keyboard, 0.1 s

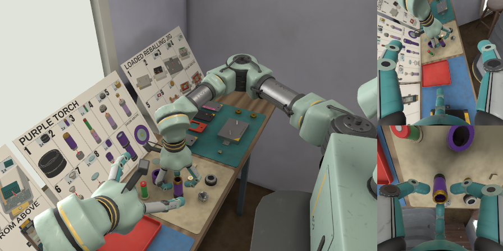R -40 733 678, 3 100 1, 81 -3 59, 41, tips 0 -28 132, 24 14 132, -25 14 132. L -103 512 441, 24 60 77, 96 -5 -26, 142, tips 0 82 147, 71 -41 147, -71 -41 147. Camera 794, -1 61 79, 100 1 0

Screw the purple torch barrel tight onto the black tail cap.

-
